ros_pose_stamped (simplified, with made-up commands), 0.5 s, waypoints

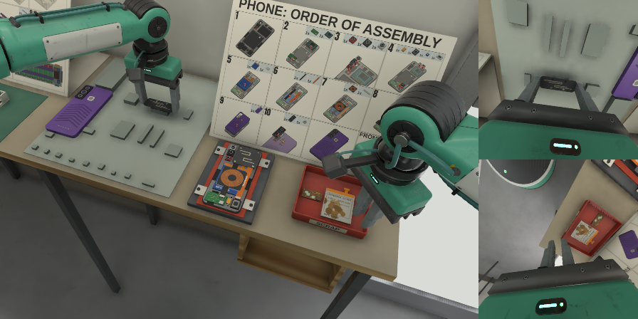R 401 -393 110, 0 0 -100, 92 39 0, 13. L 735 -4 31, 1 1 -100, 30 95 1, 72. Camera 97 -178 594, 64 -2 -77, 2 -100 5
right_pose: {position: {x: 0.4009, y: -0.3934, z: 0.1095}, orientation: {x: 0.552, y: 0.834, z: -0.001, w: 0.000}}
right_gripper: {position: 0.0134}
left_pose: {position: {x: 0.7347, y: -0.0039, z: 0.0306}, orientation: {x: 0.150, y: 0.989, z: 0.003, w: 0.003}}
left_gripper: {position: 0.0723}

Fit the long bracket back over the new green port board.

left_pose: {position: {x: 0.5783, y: -0.1022, z: 0.0606}, orientation: {x: 0.146, y: 0.989, z: 0.003, w: 0.001}}
left_gripper: {position: 0.0625}
